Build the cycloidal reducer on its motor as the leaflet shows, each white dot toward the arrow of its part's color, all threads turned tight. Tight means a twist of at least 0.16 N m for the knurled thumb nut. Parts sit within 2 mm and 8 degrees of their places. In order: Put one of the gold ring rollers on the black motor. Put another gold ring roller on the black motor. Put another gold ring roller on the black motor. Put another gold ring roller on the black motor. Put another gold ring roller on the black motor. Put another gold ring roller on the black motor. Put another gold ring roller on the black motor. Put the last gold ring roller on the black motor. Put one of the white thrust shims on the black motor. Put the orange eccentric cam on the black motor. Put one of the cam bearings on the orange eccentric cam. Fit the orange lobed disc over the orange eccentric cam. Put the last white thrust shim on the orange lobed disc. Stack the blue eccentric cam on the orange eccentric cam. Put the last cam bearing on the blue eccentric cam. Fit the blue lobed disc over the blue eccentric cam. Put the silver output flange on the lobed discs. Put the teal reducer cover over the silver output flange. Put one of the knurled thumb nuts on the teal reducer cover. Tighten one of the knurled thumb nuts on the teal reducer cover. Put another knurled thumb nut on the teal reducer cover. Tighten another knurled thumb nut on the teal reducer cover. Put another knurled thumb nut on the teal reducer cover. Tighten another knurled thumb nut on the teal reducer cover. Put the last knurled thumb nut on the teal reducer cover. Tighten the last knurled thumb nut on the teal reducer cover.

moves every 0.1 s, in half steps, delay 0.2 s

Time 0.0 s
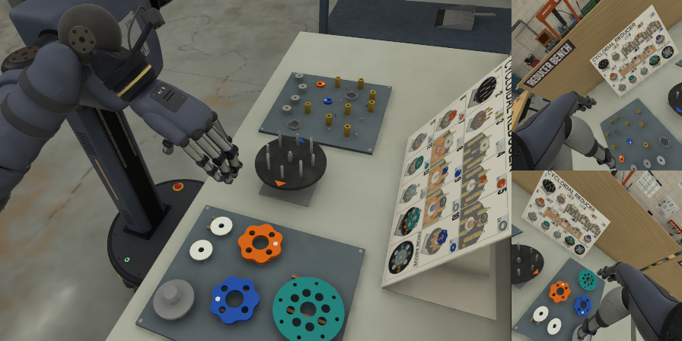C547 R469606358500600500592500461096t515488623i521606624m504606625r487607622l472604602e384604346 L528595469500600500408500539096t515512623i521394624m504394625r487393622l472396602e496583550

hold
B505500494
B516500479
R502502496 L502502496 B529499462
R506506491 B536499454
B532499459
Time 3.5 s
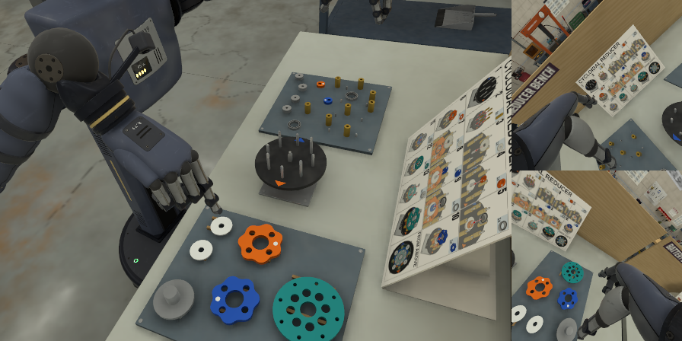C547 R464606340500600500586500449071t515488623i516605624m506544577r490540571l479537569e379604339 L538595442500600500414500551096t515512623i523394624m506394625r490460566l479461559e518583527

R498512504500498500500t500508501i500492501r500500499l500501498 L500512500500506500500t500492501i500511501m500508500
R494536514500492500500t500512501i500489501 L501532501500516500500t500488501i500515501m500512500
R490562522500488500500t500513501i500488501 L503552500500526500500t500488501i501513500m500512500
R487582530500484500500t500510497i500487491 L503562500500532500500t500488500i501511500m500512500
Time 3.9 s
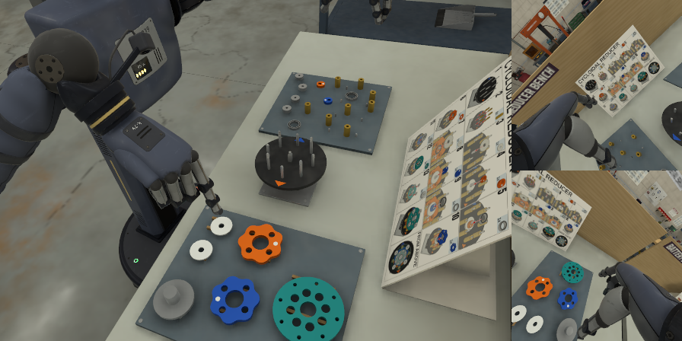C547 R464608341500600500586500450064t515493624i515600625m506544574r490540567l479539561e377605340 L538597442500600500416500554093t515507624i523402626m506399625r490460566l479461559e518585528

R485596535500480500500t500511491i500486486 L503566500500534500500t500487500i500512500m500512500
R482602537500478500500t500512485i500491487 L503568500500536500500t500488500i500512500m500512500
R481602536501478499500t501511496i500497503m500500499r500500499l501500499 L503568500499536501500t500488500i500512500m500512500
R484602536501478499500t500500497i500499497m500499500r500500499l501500500 L504568502499534501500t500489500i500512500m500512500
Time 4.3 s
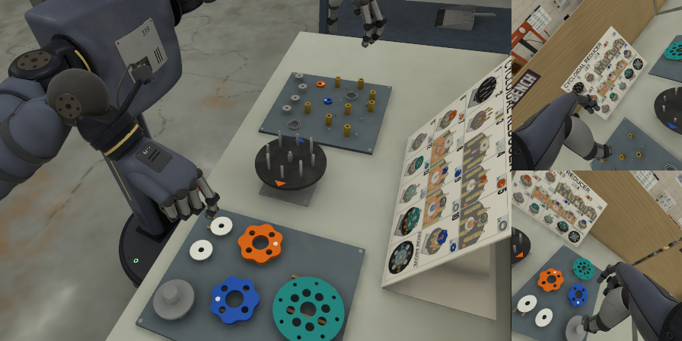C547 R461626347500600499592500461038t515509619i516581614m506544574r490540566l478539560e365611341 L539610441500600501431500572060t515491624i524418625m506415625r490460566l479461559e520595534

R484602536500480500500t500501497i500498498 L504566502500534500500t500490500i500505500m500512500e499536523
R484602536500480500500t500509493i501491494m500500498r500500498l500500499 L503566500500534500500t500491500i500505500m500505500e497532521
R484596533500480500500t499499497i500501497m500501500r500500501l500499500 L503568500500536500500t500497500m500505500e498536518
R486584526500482500500t500501501i500498499m500500499r500501500l500500499 L503568500500536500500t500497500e498536515
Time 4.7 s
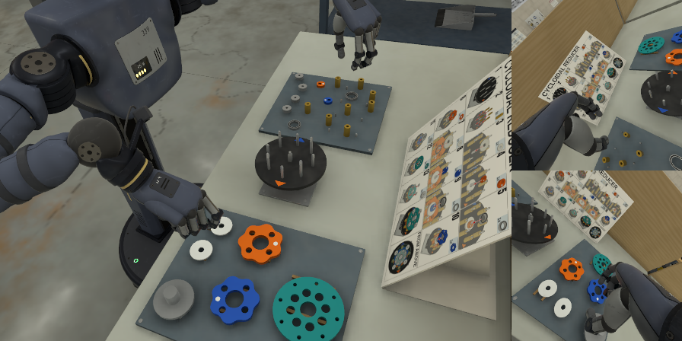C547 R457648355500600500597500476031t516515612i515578612m506543574r490540565l479539559e355613344 L540625442500600501452499588034t515478624i524430625m506430625r490460566l479461559e519604539

R492566518501486499500t500505500i501494497m500500497r500501498l500500498 L503568500499534501500t500496499i500503499m500504499
R497552508501490499500t500499500i500501499m500500501r500500501l500500501 L503568500499534501500t500498500i500501500m501500500
R499534501500494500500t500503497i500499499m500500499r500500499l500500499 L504566502499534499500
R499518501t500494498i499507501m500500503r500500502l500500502 L503566500499534499500i500499500m500499500
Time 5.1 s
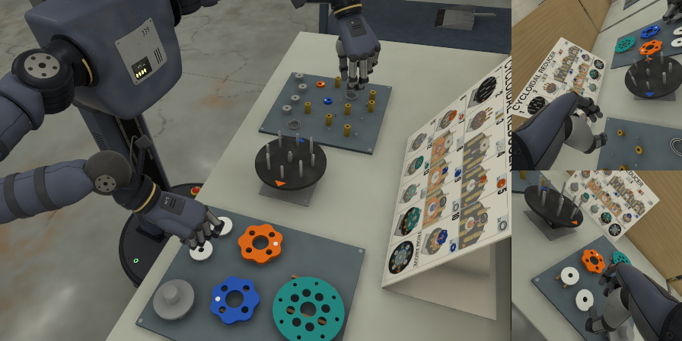C547 R455665360500600500599500488022t515520610i517572608m506544572r490541564l479539558e352615345 L540640441499600500477500597025t515473624i524434625m506434625r490460566l479461559e519611540

Rr500500501 L503566500500534500500
L503566500500534500500
L503556500500530500500
L501544499500526500500
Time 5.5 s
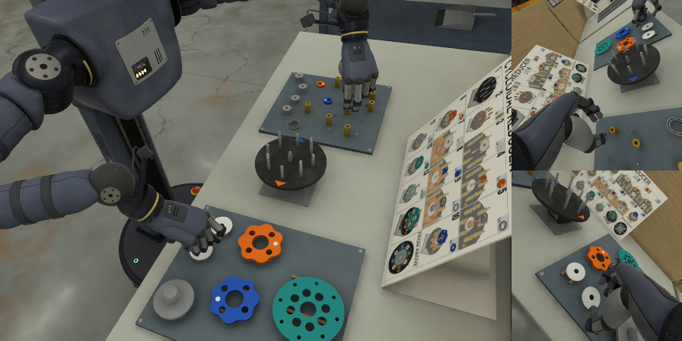C547 R455669361500600500600500490030t515515608i516578609m506543574r490541566l478539560e352615345 L541654442500600500502500600026t515474625i524433625m506433625r490460566l479461559e519619539

R500500500 L500528500500516500500
L500514500500506500500
L500504500
hold
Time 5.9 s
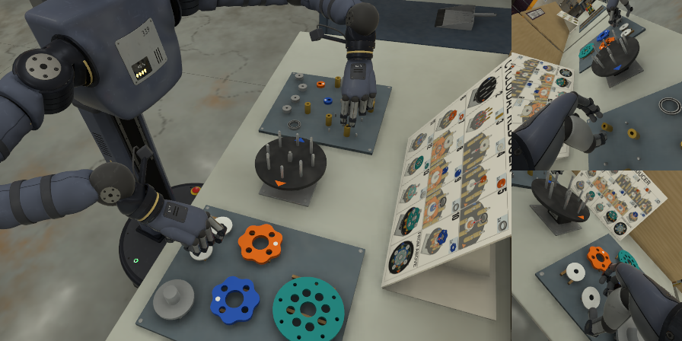C547 R455669360500600500600500490031t515515608i516579609m506543575r490540566l478539560e352615345 L541663441500600500518500598026t515474625i524433625m506433625r490460566l479461559e519622537

hold
hold
L499516496
L500532492500502500500
L500538494e499508496
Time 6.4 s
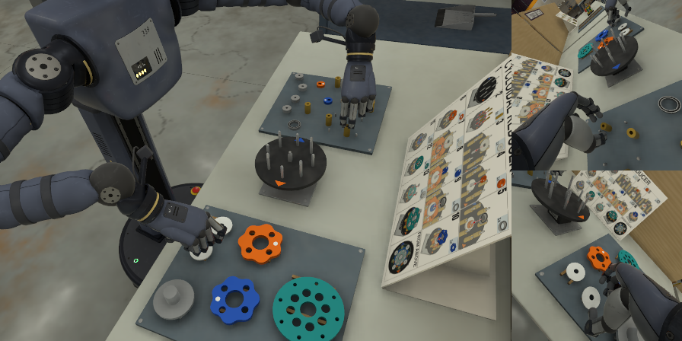C547 R455669360500600500600500490031t515515608i516579609m506543575r490540566l478539560e352615345 L541664441500600500518500598026t515474625i524433625m506433625r490460566l479461559e519623537

L500530497
L500514500
hold
hold
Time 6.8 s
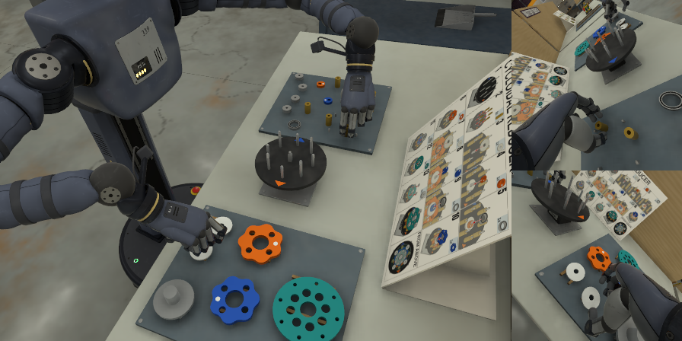C547 R455669360500600500600500490031t515515608i516579609m506543575r490540566l478539560e352615345 L541670440500600500519500598026t515474625i524433625m506433625r490460566l479461559e518625536

L500500500t500494500i500504500m500504500
hold
Lt500495500i500504500m500504500
Lt500495500i500504500m500504500
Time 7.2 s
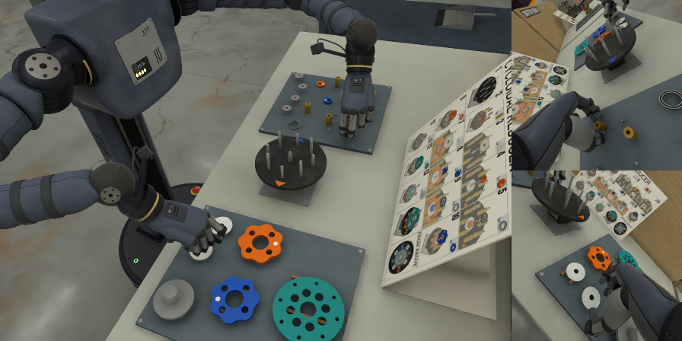C547 R455669360500600500600500490031t515515608i516579609m506543575r490540566l478539560e352615345 L541670440500600500519500598018t515469625i524436625m506436625r490460566l479461559e518625536

Lt500495500i500504500m500504500
Lt500495500i500504500m500504500
Lt500495500i500504500m500504500
Lt500500499i499500500m500502500
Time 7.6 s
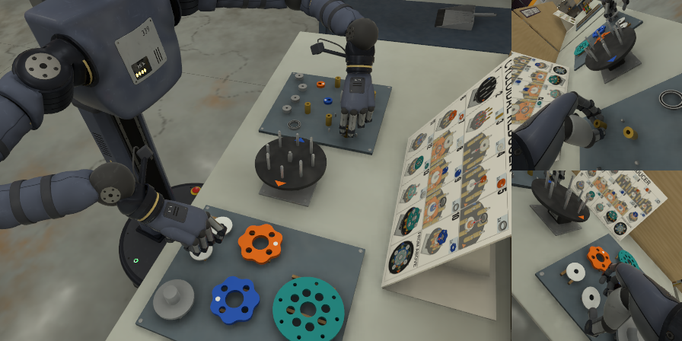C547 R455669360500600500600500490031t515515608i516579609m506543575r490540566l478539560e352615345 L541670440500600500519500598010t515465625i524440625m506440625r490460566l479461559e518625536

Lt501492497i499503499m500503499
Lt501484494i499506498m500506497r500500497l500500498
Lt502479492i499509496m500508495
Li498510497r500500497l501500497
Lm499509496r500500497
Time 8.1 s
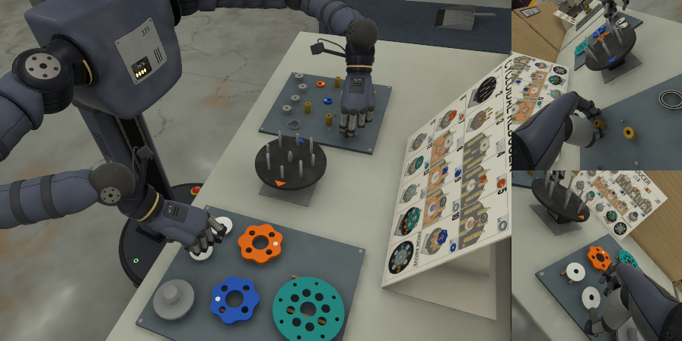C547 R455669360500600500600500490031t515515608i516579609m506543575r490540566l478539560e352615345 L541670440500600500519500598007t515463624i524441625m506441625r490459564l479461558e518625536

Lt502482493i498510497l501499498
Li498510496r500500497l500500498
hold
Lr500500497l500500498
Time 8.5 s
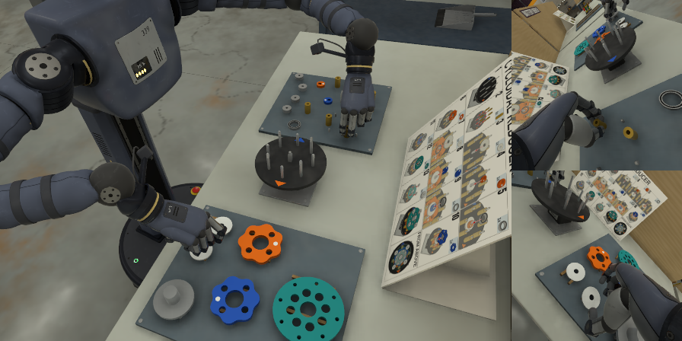C547 R455669360500600500600500490031t515515608i516579609m506543575r490540566l478539560e352615345 L541670440500600500519500598006t515462624i524441625m506442625r490460561l479460555e518625536

L500490500
L500472500
L500448500r499499498l500499498
L499426499
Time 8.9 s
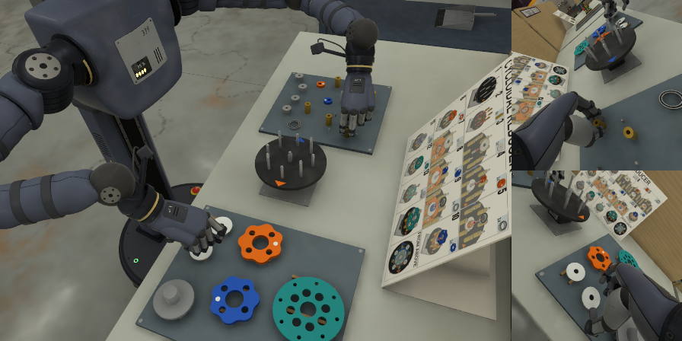C547 R455669360500600500600500490031t515515608i516579609m506543575r490540566l478539560e352615345 L541669440500600500519500598006t515462624i524441625m505442625r491460558l479460553e519624536

L487420488
L468426467499500501500r500498499l500499499
L452440446
L442456434497500500500e510478454
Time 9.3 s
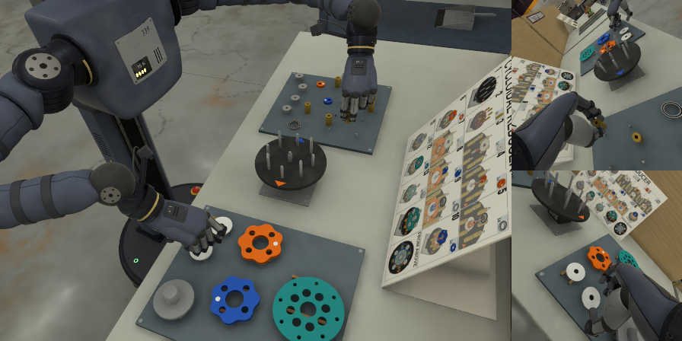C547 R455668361500600500600500490031t515515608i516579609m506543575r490540566l478539560e352615345 L539654438500600500519500598006t515462624i524441625m505442625r490459556l478459551e520618534

L435468430e507482454
L433472428499500501500e506482447
L435472430497500503500e505482442
L435470430
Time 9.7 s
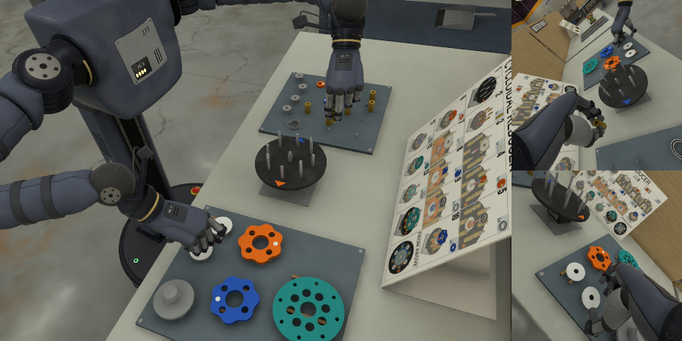C547 R455668360500600500600500490031t515515608i516579609m506543575r490540566l478539560e352615345 L527645424499600498519502598006t515462624i524441625m505442625r490457556l478458551e522614523

L433468428497500500500
L433470428497500500500
L435474430
L437476433496500501500
